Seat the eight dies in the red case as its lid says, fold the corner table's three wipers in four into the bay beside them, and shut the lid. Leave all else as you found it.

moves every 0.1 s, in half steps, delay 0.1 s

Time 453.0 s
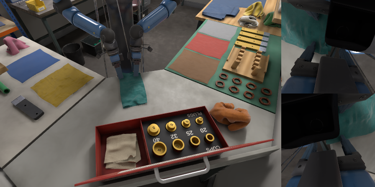C550 R464655413520594471519468407080e388577473 L485654417492594466482533593080e545575490

R502500487 L509500489
R503500475500500500497 L516500479500500500496
R503498472 L513498476
R503496477500500500486 L507496476500500500485
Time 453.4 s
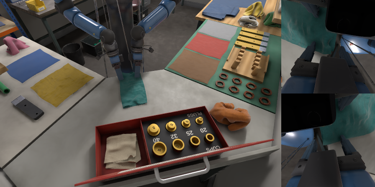C550 R464655410520594471519468407080e390578473 L487654414492594466482533593080e543575491

R502494484 L502494482
R500494492500500500480 L499492490499500499485
R499492499 L499492499
R499490504500500500490 L499492504500500500483
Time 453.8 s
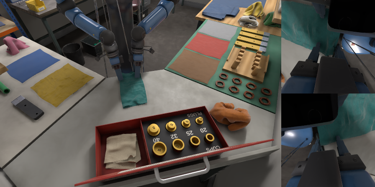C550 R464653407520594471519468407050e393579473 L487653411493593465482533593050e540576491

R499492507500500500490 L498492510
R498492510500500500490 L497490508500500500483
R498492510500500500480 L497492508
R498494510500500500490 L499490504497500500490
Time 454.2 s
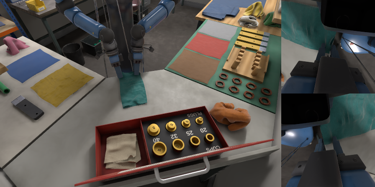C550 R464651408520594471519468407025e391578473 L487651413492594466482533593020e541575491

R497498508500500500490 L500498508500500500490
R499500507500500500490 L497498508500500500494
R499500507500500500490 L497498508500500500495
R499498507500500500490 L500500508
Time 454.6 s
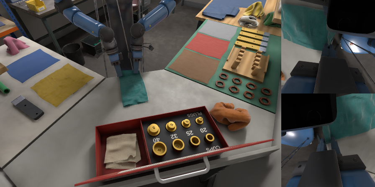C550 R464651410520594471519468407021e390578474 L486651414492593465482533593004e543575491

R499500504500500500493
R499500501500500500494
R500500500500500500494
R500500500500500500494
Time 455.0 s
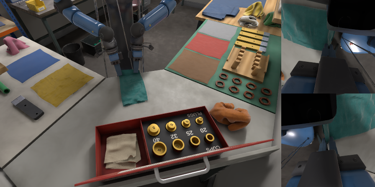C550 R463651411520594471519467407012e389577474 L487651415492594465482533593004e544575491

R500500500500500500495
hold
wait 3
R501488496499502504500 L500488494500500497500
R503476489497504508500 L502476487501498496500
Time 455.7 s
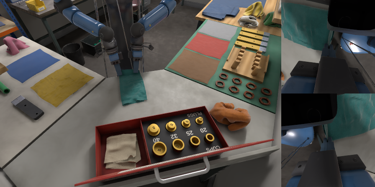C550 R463651411520594471519467407003e389577474 L487651415492594465482533593004e544575491

R504464482497504511500 L503466480501498493500
R505458476498504513500 L506460475501498493500
R506458466498504510500 L507462468
R508462462 L508466462
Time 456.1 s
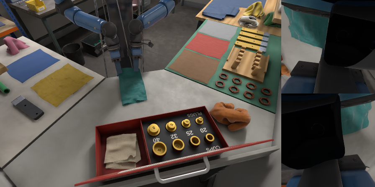C550 R464644407512594469519467407003e392579471 L487644411497594466482533593004e541576490

R509468458 L509470458
R509472455 L508476453503500500500
R509480452504500501500 L508484453507500501500
R508486451510500502500 L509488455510500502500
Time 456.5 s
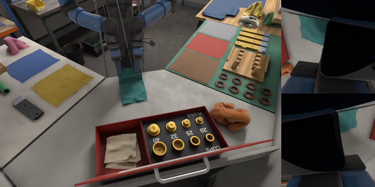C550 R466637398510594469519467407003e399580468 L489637402497594467482532593004e534578488

R508490453514500503500 L509492458513500502500
R508494459516500504500 L507496465517500503500
R509498466518500504500 L506500472518500502500
R506502472518500504500 L505502476518498502500
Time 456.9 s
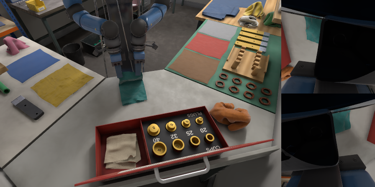C550 R467634388508597478520477405003e409582460 L491635393495597477482522596004e525581480

R505502476518500504500 L503502477517498503500
R505502476518500504500 L504504479518500504500
R505504476518500504500 L504506479518500504500
R503506477518500504500 L504506479517500503500
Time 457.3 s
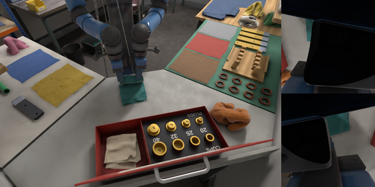C550 R469635382505600492520492402003e417582450 L492636388493599491481508598004e520582469

R504508479518500504500 L504506479517500503500
R505510476517502503500 L504508479518500504500
R505512476517500503500 L504510479518500504500
R505514476518500504500 L504512479517500503500
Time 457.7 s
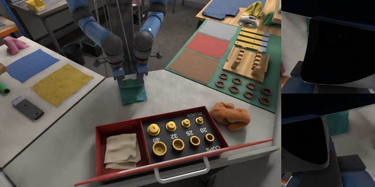C550 R470637377502600506520506402003e424579439 L493638383490599504481494598004e517582458

R506520472518500504500 L505516476517500503500
R506528469517500503500 L506524472517500503500
R506536469514500503500 L506532472516500502500
R506538472511500503500 L506536472513500502500
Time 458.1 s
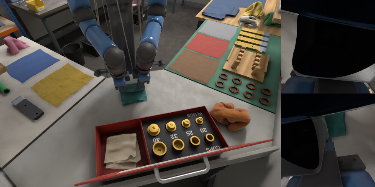C550 R471642371499598520520520404003e430575427 L494642377488598517481481596004e516580446

R503534477 L503532477
R500528486503500500500 L503524486501500501500
R500516494 L503514494500500500500
L500504500
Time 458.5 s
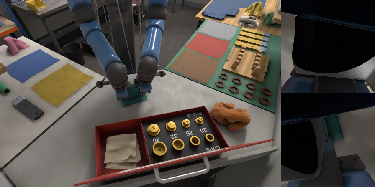C550 R471649365498596526519526405003e435569417 L495649372486596523482474595004e515577436

hold
hold
hold
hold
hold
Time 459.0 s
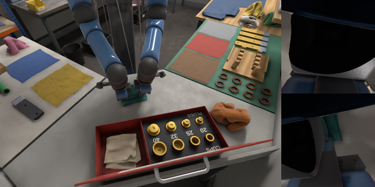C550 R472650365498597526519526405003e435569416 L495650372487596523481475595004e515577436

R500500497500500500507 L500498500500500500506
R501498493500500500515 L501498499500500500514
R503498492 L501498496
R504498490499500501523 L501498496500500500522
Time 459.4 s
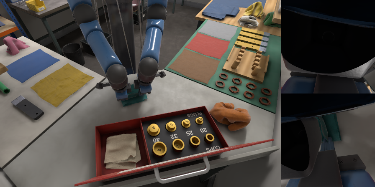C550 R472650364498596526520526405003e435568415 L495649372487596523481475595004e515577436

R503498489 L501498493
R503496489500500500519 L503496489500500500518
R504496487 L504496487
R506494483500500500504 L504496484500500500504
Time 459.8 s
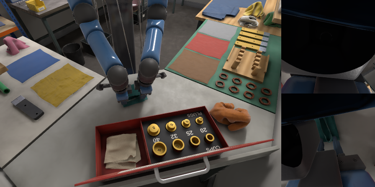C550 R473649362498597526519526405032e437567413 L495649370487596523481475595032e515576434

R506494480 L506494480
R506494477 L507494476
R507494476 L507494476
R507492476 L506492477
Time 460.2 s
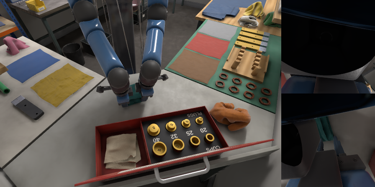C550 R474648357498597526519526405036e439563408 L497648365487596523481474595036e515575430

R507490479 L506490480
R504488484 L506486483
R503486492496502496500 L503484492496500501500
R501484499494502491500 L500486503493500501500
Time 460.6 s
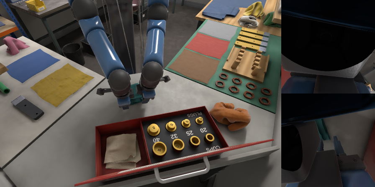C550 R475646353498597526519526405036e441558403 L498645361487596523481475595036e515573425

R499484507493502490500 L497484508490500501500
R497484511492502489500 L494482511487498501500
R493490521492502489500 L490490524486498503500
R490494532489500489500 L484498535486500503500
